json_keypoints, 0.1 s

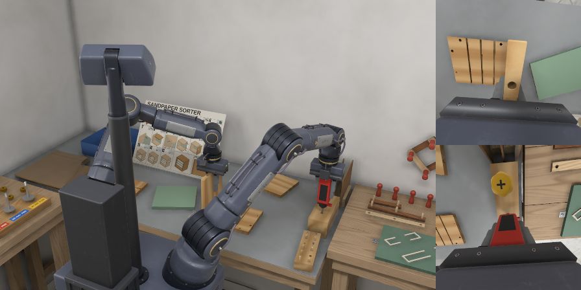R 526 -438 156, 0 0 -100, 0 -100 0, 42. L 454 -30 112, 0 0 -100, 0 100 0, 15. Base. Camera -900 -705 1019, 81 39 -43, 43 -90 0
{"right": {"points": [526.0, -438.4, 275.9, 525.6, -407.1, 156.0, 525.7, -468.9, 155.8]}, "left": {"points": [453.7, -30.0, 232.0, 453.9, -12.7, 112.0, 453.9, -47.5, 112.0]}, "base": [0.0, 0.0, 0.000]}

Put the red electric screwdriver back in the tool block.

{"right": {"points": [524.9, -437.3, 276.1, 525.2, -395.7, 156.0, 525.4, -479.3, 156.2]}, "left": {"points": [452.9, -29.9, 231.2, 452.8, -4.9, 111.2, 452.8, -54.7, 111.2]}}
